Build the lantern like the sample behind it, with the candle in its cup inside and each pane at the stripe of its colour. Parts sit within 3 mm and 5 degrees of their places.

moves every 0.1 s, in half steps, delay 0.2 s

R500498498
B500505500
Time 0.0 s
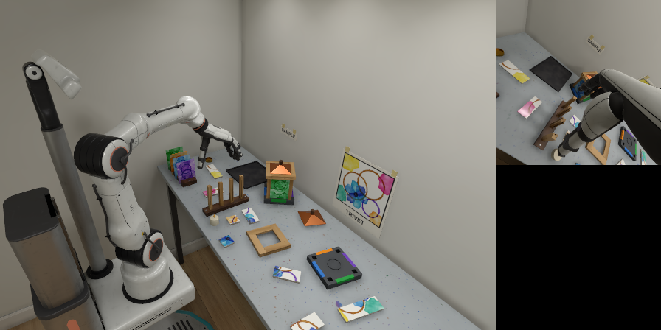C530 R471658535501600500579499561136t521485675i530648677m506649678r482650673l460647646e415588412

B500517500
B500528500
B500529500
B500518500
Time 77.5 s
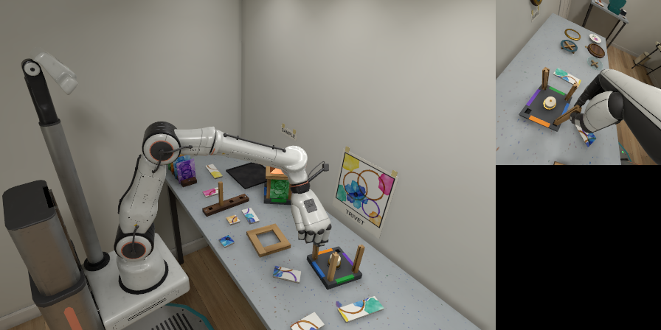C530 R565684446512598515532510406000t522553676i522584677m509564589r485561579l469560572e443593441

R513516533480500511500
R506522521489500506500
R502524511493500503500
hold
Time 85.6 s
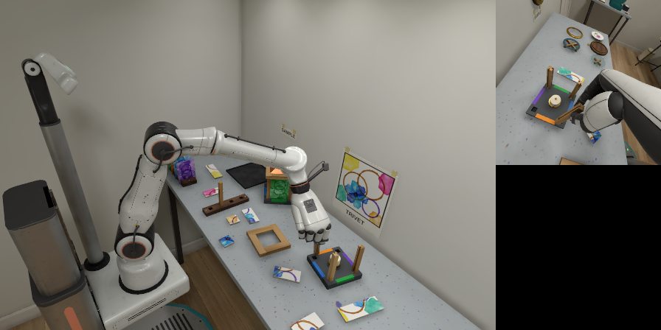C530 R566686448515597521531515406000t522552676i522584677m509564589r485561579l469560572e443593441

R493504491
R493504491
R494502489
R494502489
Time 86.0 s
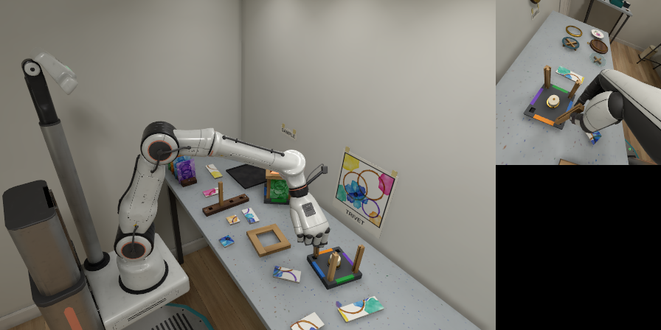C530 R565688446516596522531516406000t522552676i522584677m509564589r485561579l469560572e442593440

R493502491
R493502491
R495502493498500500500
R500500502494500501500
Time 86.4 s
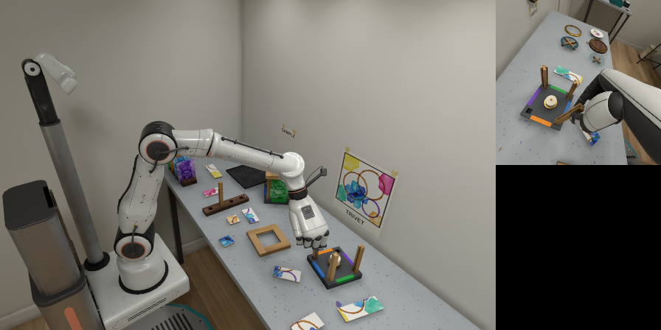C530 R564688444516596522531516406000t522553676i522584677m509564589r485561579l469560572e441592440

R505498509491500505500
R506498513489500506500
R504498513489500506500
R504496513489500504500
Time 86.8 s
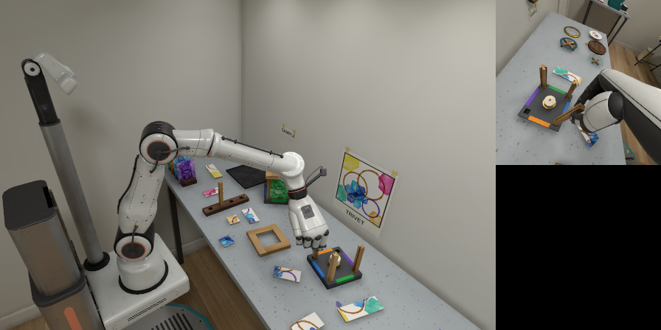C530 R564688444515597519531514406000t522553676i522584677m509564589r485561579l469560572e442593440

R504498511489500504500
R504498511489500504500
R504498511491500503500
R504500513491500505500
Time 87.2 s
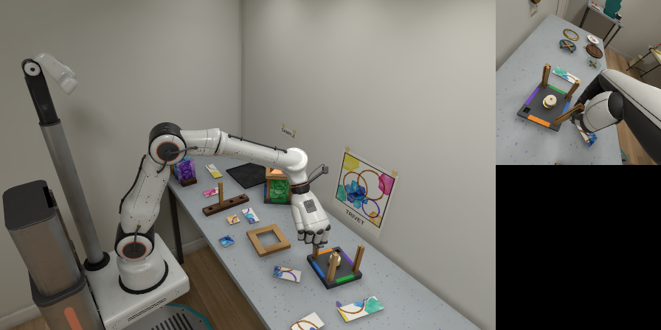C530 R565688446511599511531507405000t522553676i522584677m509564589r485561579l469560572e447595443

R504502511489500504500
R506502513489500504500
R504504513491500505500
R504506511491500505500
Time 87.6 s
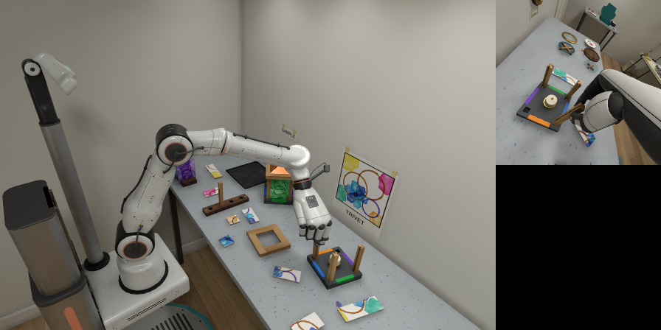C530 R566688448508600503531501405000t522553676i522584677m509564589r485561579l469560572e450597446

R504508511491500505500
R504510513491500503500
R504512511491500505500
R499498496502500500500
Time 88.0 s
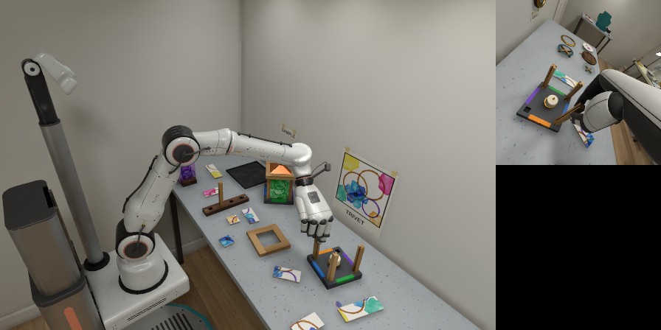C530 R567688451505600497530495405000t521553676i522584677m509564589r485561579l469560572e454600449

hold
hold
hold
hold
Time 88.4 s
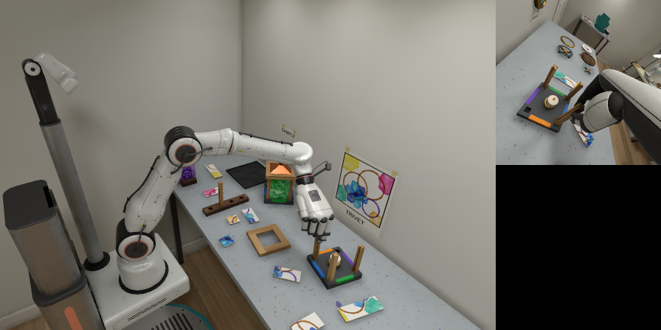C530 R567687451505600495530494405000t522553676i522584677m509564589r485561579l469560572e455600450

hold
R498484500
R498468500
R498464500
R496472499
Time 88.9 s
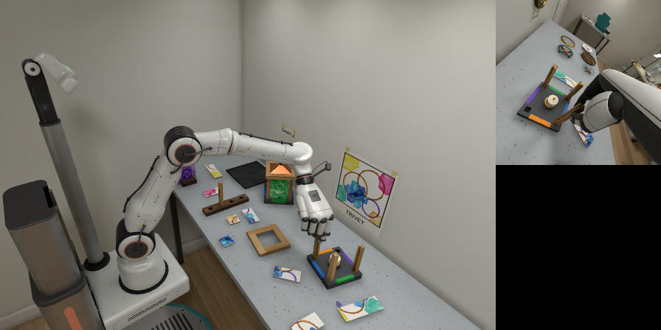C530 R567686451505600496531495405000t522553676i522584677m509564589r485561579l469560572e455600450

R498484498
hold
R498498498
hold
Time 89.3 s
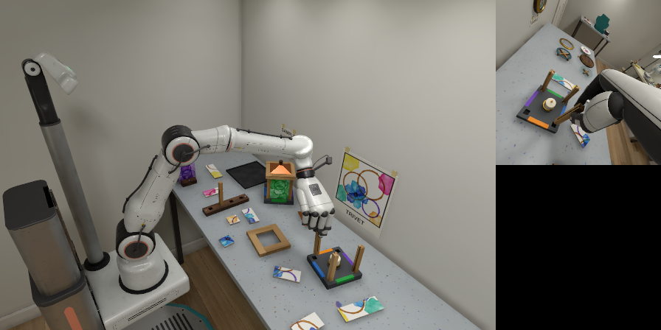C530 R567681451505600496531495405000t522553676i522584677m509564589r485561579l469560572e453599449

hold
R498498500
R495496495504500499500
R490494486513500494500
R489502480520498491500
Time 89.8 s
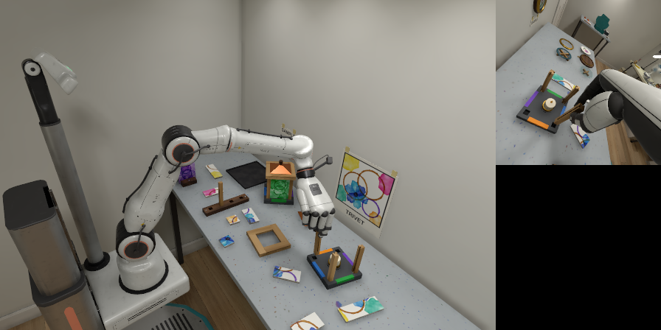C530 R567681451505600496531495405000t522553676i522584677m509564589r485561579l469560572e453599449

R491520482526498490500
R494530489524498490500
R495522493518498491500
R496510497511500496500
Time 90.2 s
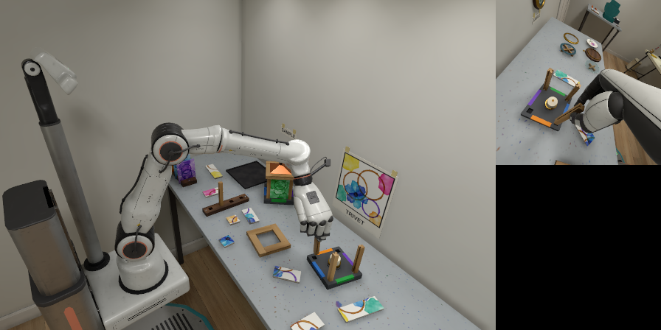C530 R566684449511599512532508405000t522553676i522584677m509564589r485561579l469560572e447595444

hold
R498500500
hold
hold
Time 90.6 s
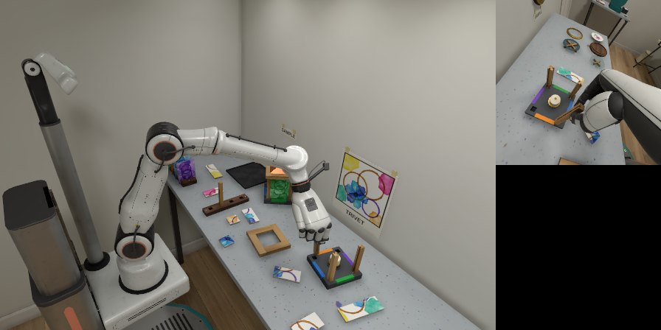C530 R566686449513597519532513406000t522553676i522584677m509564589r485561579l469560572e444594442

R495496505490500496500
R492492513483502493500
R488492520477504490500
R486496522474504487500
R486500524472504485500
